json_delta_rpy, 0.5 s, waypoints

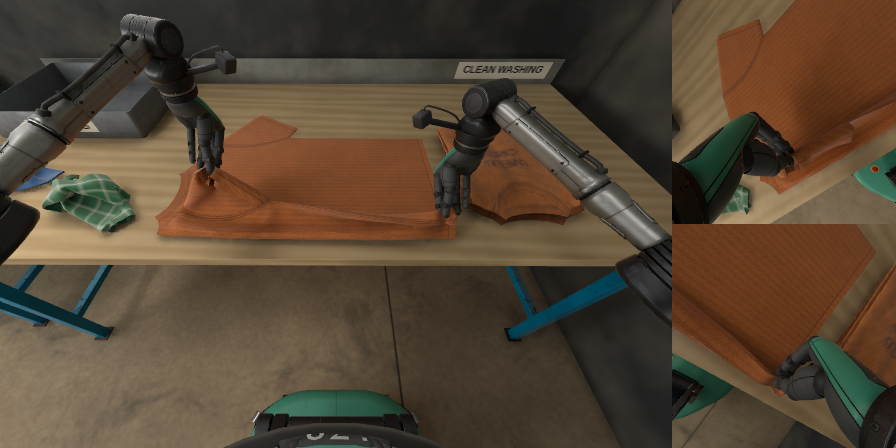R 499 -233 64, -67 -1 -74, 74 -1 -67, 0, tips 17 40 125, 23 53 126, 8 51 126, -12 47 121, -28 49 109. L 564 259 130, -58 4 -82, -81 6 58, 0, tips 14 -39 125, 21 -52 126, 6 -50 125, -12 -47 122, -27 -49 109. Base. Head 0 45. Camera 136 0 485, 61 0 -79, 0 -100 0

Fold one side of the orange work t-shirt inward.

{"right": {"position": {"x": 4.0, "y": 0.0, "z": -8.0}, "rotation": {"roll": 0.0, "pitch": 1.3, "yaw": 0.0}, "thumb": {"thumb_x": 3.9, "thumb_y": 38.7, "thumb_z": -21.5}, "index": {"index_x": -3.4, "index_y": -23.3, "index_z": -10.8}, "middle": {"middle_x": -2.7, "middle_y": -12.8, "middle_z": -6.7}, "ring": {"ring_x": 0.1, "ring_y": 0.8, "ring_z": 0.9}, "little": {"little_x": 0.2, "little_y": -0.1, "little_z": -0.1}}, "left": {"position": {"x": 25.0, "y": 0.0, "z": -25.0}, "thumb": {"thumb_x": 6.3, "thumb_y": -40.7, "thumb_z": -21.8}, "index": {"index_x": -2.6, "index_y": 24.3, "index_z": -11.1}, "middle": {"middle_x": -0.8, "middle_y": 9.2, "middle_z": -5.2}, "ring": {"ring_x": 0.0, "ring_y": 0.1, "ring_z": 0.0}, "little": {"little_x": 0.4, "little_y": -0.3, "little_z": 0.9}}, "base": {"forward": -0.2, "left": -0.2, "turn_left": 0.0}}
